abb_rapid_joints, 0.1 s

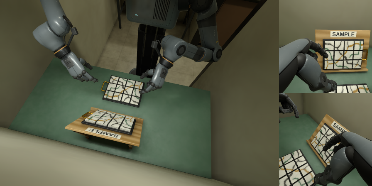R joints 57 95 -59 122 119 -44 5, 502 -208 278, -27 32 -91, 83 56 -4, 42, tips 17 6 124, 27 86 125, 6 44 75, -13 40 66. L joints 17 39 -35 139 21 -80 90, 489 44 267, 9 -60 -79, -97 -25 8, 42, tips 17 -6 124, 27 -86 125, 6 -43 74, -13 -40 67. Torso joints 773. Base. Camera 797 70 825, -42 -5 -91, -23 97 5
T_ROB_R: MoveAbsJ [57.2,95.1,-59.0,121.7,118.7,-44.3,5.0], vmax, fine, tool0;
T_ROB_R: g_MoveTo 42.3;
T_ROB_R: Set_thumb [16.5,6.4,123.7];
T_ROB_R: Set_index [27.1,86.2,125.2];
T_ROB_R: Set_middle [5.6,44.1,74.9];
T_ROB_R: Set_ring [-13.1,40.4,66.2];
T_ROB_L: MoveAbsJ [16.6,39.3,-34.9,139.2,20.6,-80.0,90.2], vmax, fine, tool0;
T_ROB_L: g_MoveTo 41.9;
T_ROB_L: Set_thumb [16.9,-6.4,123.7];
T_ROB_L: Set_index [27.1,-86.3,125.1];
T_ROB_L: Set_middle [5.6,-43.4,74.3];
T_ROB_L: Set_ring [-13.1,-40.3,66.5];
Set_torso [772.9];
Set_base [0.0,0.0,0.0];

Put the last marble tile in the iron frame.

Stop;
